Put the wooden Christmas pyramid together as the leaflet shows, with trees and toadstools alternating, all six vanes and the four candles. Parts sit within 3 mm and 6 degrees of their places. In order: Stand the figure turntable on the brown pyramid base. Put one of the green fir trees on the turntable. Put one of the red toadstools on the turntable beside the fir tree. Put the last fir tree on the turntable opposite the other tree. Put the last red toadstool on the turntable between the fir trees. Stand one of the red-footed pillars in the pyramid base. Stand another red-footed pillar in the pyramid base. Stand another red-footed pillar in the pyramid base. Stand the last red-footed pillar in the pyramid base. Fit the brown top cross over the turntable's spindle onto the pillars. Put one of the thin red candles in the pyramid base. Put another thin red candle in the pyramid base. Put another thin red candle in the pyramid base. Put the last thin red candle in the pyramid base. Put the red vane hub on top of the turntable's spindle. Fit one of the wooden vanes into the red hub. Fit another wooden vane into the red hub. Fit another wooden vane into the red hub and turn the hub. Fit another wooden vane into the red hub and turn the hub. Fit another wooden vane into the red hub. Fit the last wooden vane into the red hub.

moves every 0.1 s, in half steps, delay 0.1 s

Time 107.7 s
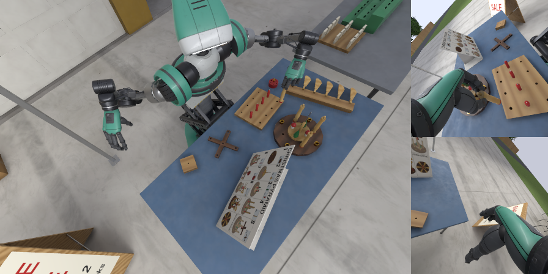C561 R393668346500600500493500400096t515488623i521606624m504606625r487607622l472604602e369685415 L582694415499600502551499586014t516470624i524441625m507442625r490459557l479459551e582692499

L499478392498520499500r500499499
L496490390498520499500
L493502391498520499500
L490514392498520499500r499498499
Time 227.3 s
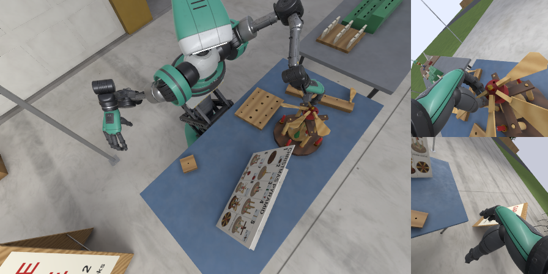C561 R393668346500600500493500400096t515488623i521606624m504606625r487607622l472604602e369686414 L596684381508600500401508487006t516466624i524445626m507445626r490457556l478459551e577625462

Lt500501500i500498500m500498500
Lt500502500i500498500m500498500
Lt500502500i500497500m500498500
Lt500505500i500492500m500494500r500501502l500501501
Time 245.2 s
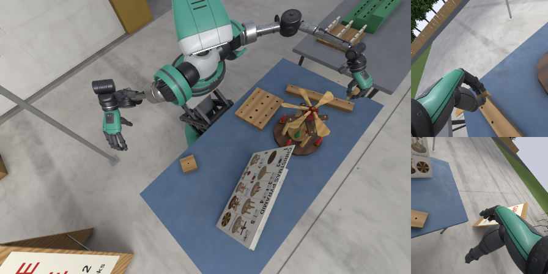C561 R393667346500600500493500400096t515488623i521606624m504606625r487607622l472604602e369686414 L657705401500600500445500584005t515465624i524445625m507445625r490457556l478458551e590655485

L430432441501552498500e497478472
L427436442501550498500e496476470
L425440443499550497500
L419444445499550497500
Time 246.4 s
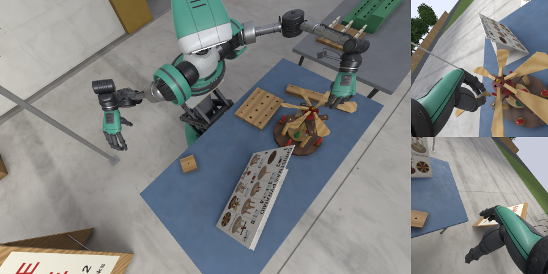C561 R393668346500600500493500400096t515488623i521606624m504606625r487607622l472604602e369686415 L610676371506600497533501594005t515465624i524445625m507445625r490457556l478458551e587647469

L481510493
L492504498
hold
hold
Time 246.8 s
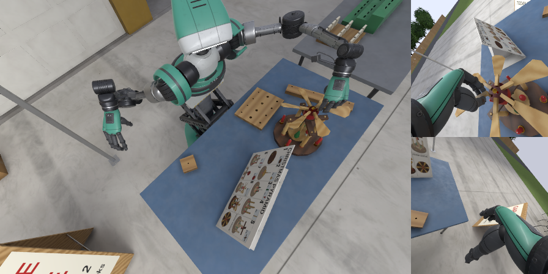C561 R393667346500600500493500400096t515488623i521606624m504606625r487607622l472604602e369686415 L605677368505600497536501593005t515465624i524445625m507445625r490457556l478458551e587648468

hold
L500500500
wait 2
L500502500499502502500
L502504501499502506500
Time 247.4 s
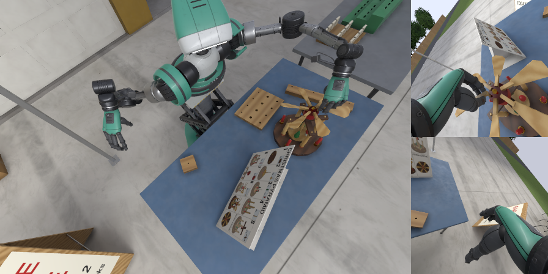C561 R393668346500600500493500400096t515488623i521606624m504606625r487607622l472604602e369686415 L604678368505600497536501593005t515465624i524445625m507445625r490457556l478458551e587648468

L504508502
L502508501500500504500
L500508500
L500508500e501494498
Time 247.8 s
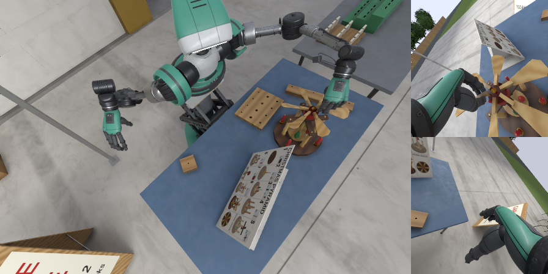C561 R393668346500600500493500400096t515488623i521606624m504606625r487607622l472604602e369686415 L605679368502600497537503593005t515465624i524445625m507445625r490457556l478458551e588649468

L500510500e500496504
L500512500
L500512500
L500510500
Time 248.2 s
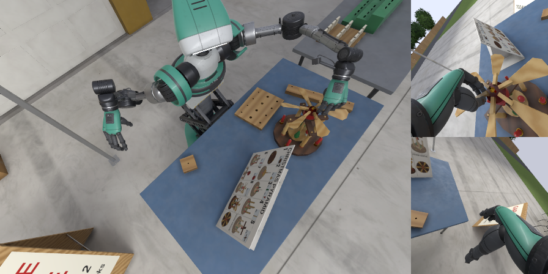C561 R393668346500600500493500400096t515488623i521606624m504606625r487607622l472604602e369686414 L605682368502600497537502593005t515465624i524445625m507445625r490457556l478458551e588649468

L500512500
L500510500
L500508500
L500504500
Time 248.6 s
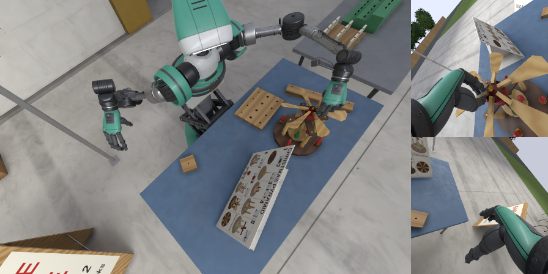C561 R393668346500600500493500400096t515488623i521606624m504606625r487607622l472604602e369686414 L605684368502600497537502593005t515465624i524445625m507445625r490457556l478458551e588650469

hold
hold
L500500500501502498500t502488496i498506498m499506497
Lt501495499i499502499m500502499
L500500500500502500500t500501500i500499500m500499500
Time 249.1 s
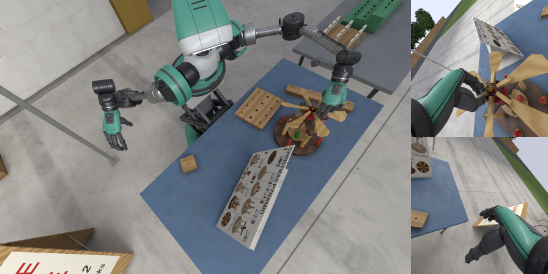C561 R393668346500600500493500400096t515488623i521606624m504606625r487607622l472604602e369686414 L605684368502600497537502593005t515465624i524445625m507445625r490457556l478458551e588650469

Lt500501500m500499500
Lt500502500i500498500m500498500
Lt500502500i500497500m500498500
Lt500504500i500494500m500495500r500501501l500500501
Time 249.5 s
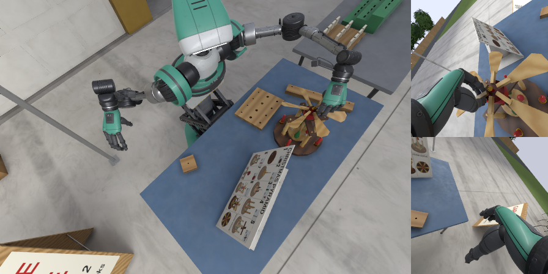C561 R393668346500600500493500400096t515488623i521606624m504606625r487607622l472604602e369686414 L605684368502600497538502593010t515468625i524443625m507442626r490457556l478458551e588650468

L500498500t500503500i500493500m500495500r500502504l500501504
L500488500t500501500r500501503l501503504
L500474500t500499500i500498500r500502506l501502505
L498468499r500500504l500500503
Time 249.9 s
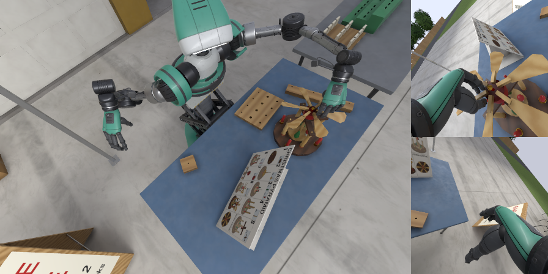C561 R393668346500600500493500400096t515488623i521606624m504606625r487607622l472604602e369686414 L605683368502600497538502593018t515471625i524436625m507437626r490458559l479461555e588649468

L498470499r500500504l500500503
L500480500r500500502
Lr500500502l500500502
Lr500500502
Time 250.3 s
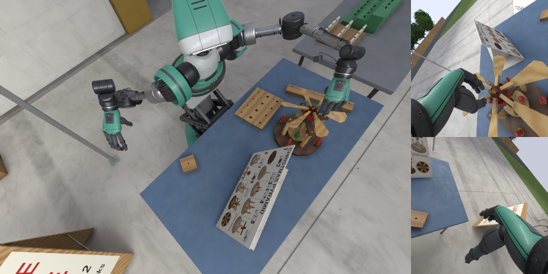C561 R393668346500600500493500400096t515488623i521606624m504606625r487607622l472604602e369686414 L605678368502600497538502593018t515470625i524437625m507437626r490459564l478461558e587648467

Lr500501501
Lr500501501l501500501
L496492509t500505500i500495500m499495500
L492476527t500511500i500490500m499489500
L484466554t500515500i500485500m500485500
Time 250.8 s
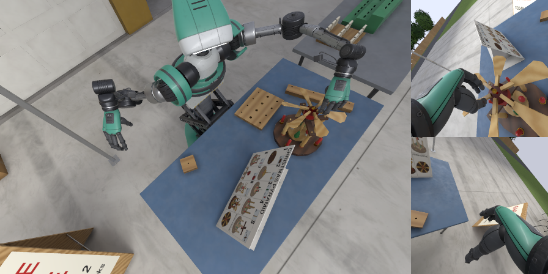C561 R393668346500600500493500400096t515488623i521606624m504606625r487607622l472604602e369686414 L605678369502600497538502593020t515471625i524435625m507436626r490460566l479461560e587648468

L477468580t500516500i500484500m500484500e506490582
L472474595
L471478601502500501500
L469480600
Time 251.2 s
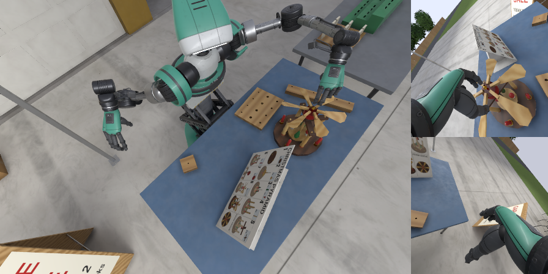C561 R393667346500600500493500400096t515488623i521606624m504606625r487607622l472604602e369686414 L600671385503600496538502593058t515489625i524416625m506417626r490460566l479461560e588647487

L469480600
L469478600
L471480601e476512586
L471478601
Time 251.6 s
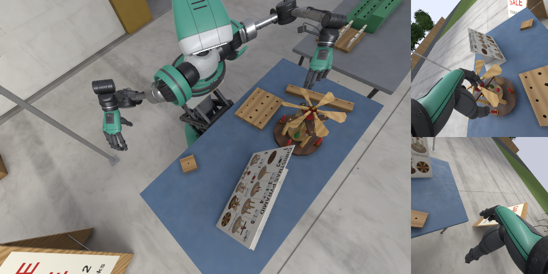C561 R393668346500600500493500400096t515488623i521606624m504606625r487607622l472604602e369686414 L594668402503600497537502593059t515490625i524416625m506416626r490460566l479461560e586650501

L469478600
L471482592
L477486578
L485490552
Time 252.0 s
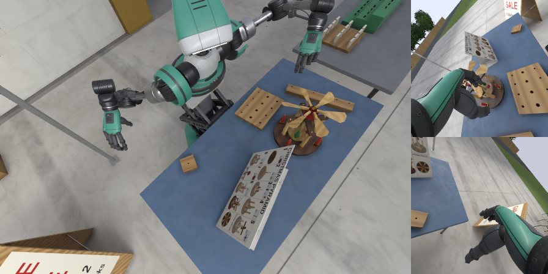C561 R393667346500600500493500400096t515488623i521606624m504606625r487607622l472604602e369686414 L588663424503600497537502593059t515490625i524416625m506416626r490460566l479461560e579655519

L493494525
hold
hold
hold
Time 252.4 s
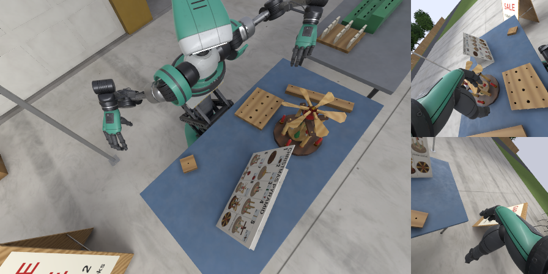C561 R393667346500600500493500400096t515488623i521606624m504606625r487607622l472604602e369686414 L586662429502600497538502593059t515490625i524416625m506416626r490460566l479461560e578656521

hold
hold
hold
hold
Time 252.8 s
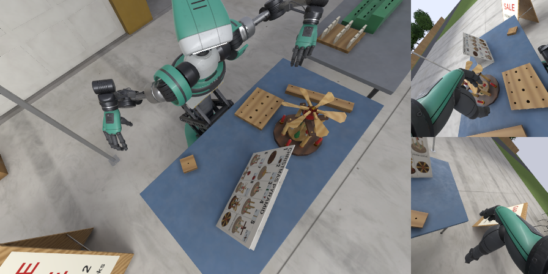C561 R393667346500600500493500400096t515488623i521606624m504606625r487607622l472604602e369686414 L586662429502600497538502593059t515490625i524416625m506416626r490460566l479461560e578655521

hold
hold
hold
hold
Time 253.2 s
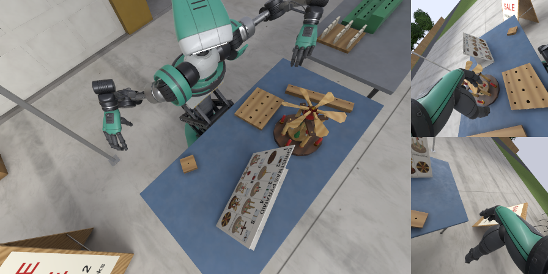C561 R393668346500600500493500400096t515488623i521606624m504606625r487607622l472604602e369686414 L586662429502600497538502593059t515490625i524416625m506416626r490460566l479461560e578655521

done
